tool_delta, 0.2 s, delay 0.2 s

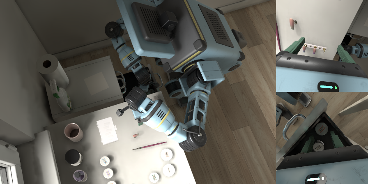R 57 1773 689, 20 98 -6, -24 -1 -97, 55. L -16 1350 408, 0 100 0, -31 0 95, 110. Camera 2152, -1 94 35, 100 1 0

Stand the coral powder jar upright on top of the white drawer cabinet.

R505500530 L500500500
